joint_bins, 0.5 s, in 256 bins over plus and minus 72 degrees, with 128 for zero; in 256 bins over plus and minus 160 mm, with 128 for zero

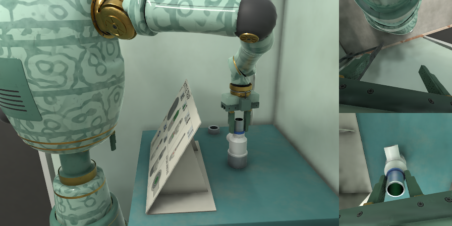R joints 35 90 -65 113 -124 70 -35, 293 -466 136, 0 0 -100, 68 -74 -1, 39. L joints -18 -1 -31 111 28 -115 67, 203 77 -3, 0 -1 -100, 0 100 -1, 110. Torso joints 453. Base. Camera -561 -718 537, 80 48 -36, 50 -86 -4

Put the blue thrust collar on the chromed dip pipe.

128 128 128 128 128 128 128 151 128 128 128 128 128 128 128 255 128 128 128 128
